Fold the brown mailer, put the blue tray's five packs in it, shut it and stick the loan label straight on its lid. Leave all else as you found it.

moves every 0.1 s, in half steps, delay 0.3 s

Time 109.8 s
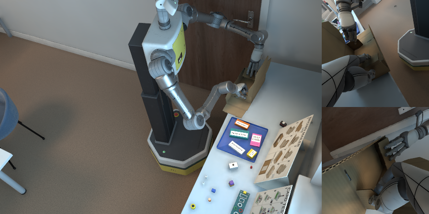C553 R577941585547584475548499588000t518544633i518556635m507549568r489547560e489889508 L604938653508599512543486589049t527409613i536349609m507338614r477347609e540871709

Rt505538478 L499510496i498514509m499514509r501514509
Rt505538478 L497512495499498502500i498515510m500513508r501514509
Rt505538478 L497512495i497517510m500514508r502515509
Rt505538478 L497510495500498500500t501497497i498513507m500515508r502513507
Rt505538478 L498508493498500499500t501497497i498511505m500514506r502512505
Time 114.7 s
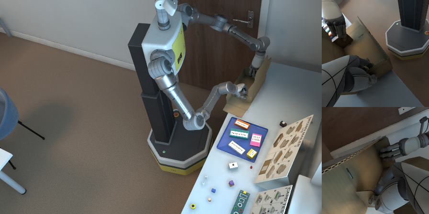C553 R577941585547585475547499588000t518544633i518556635m507549568r489547560e489889508 L605941647519594528550466579016t524421622i530392631m506387639r482391633e545871702

Rt505538478
Rt505538478
Rt505538478
Rt505538478 Lm500514502
Rt505538478
Rt505537480i509462476
R502514494t502519492i504480491
R502504494t500500499i500499500
R501500496t500500499i500501500
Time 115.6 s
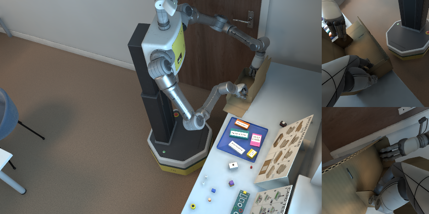C553 R577941585547585475547499588000t518544633i518556635m507549568r489547560e489889508 L605941646519594527550467580015t524422623i530393631m506389640r482392633e545872702

Rt500500499
R498500499500500500500t500501500i500500499 Lt503486490i498516501m500519501r501517501
Rt500501500i500501499 Li498516501m500519501r501517501
Rt499497500i499505499m500500501r500499501 Li498516501m500519501r502517501
Rt499491500i499511499m500498504r500498505 L500512506509496496500t504484490i498515501m500518500r502517501
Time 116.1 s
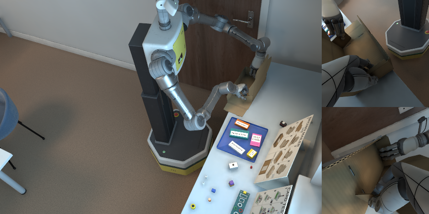C553 R578941584546585475548500588000t517541633i518558636m507549568r489547560e489889507 L606942647519594528550466580015t523425625i529396632m506391640r482395634e544872702

Rt498487501i499514500m500499504r500497507 L500510506t504483489i498515500m500518500r502516500
Rt499492501i499509501m500499507r500498507 Lt504482489i499515500m500517500r502515500
Ri499503501m500500505r500499506 Lt504481488i499515500m500517499r502514500
hold
R495486503t500501500m500500502 Li498515499r503513499
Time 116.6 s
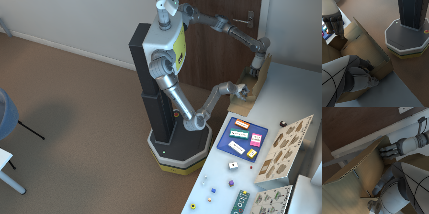C553 R577941584546585475548500588010t516532633i517569634m507547571r489545565e489889507 L606943648519593530550464579013t522431628i528403633m505400641r482404635e545872702

R490464507i500499500m499500502r500500501e514488489
R486448511m499500502
R485444510m500500503 Lr502510500
R490456533501502498500t500503500i500496500 Li499513500
R499472568503504497500t501504500i501494500
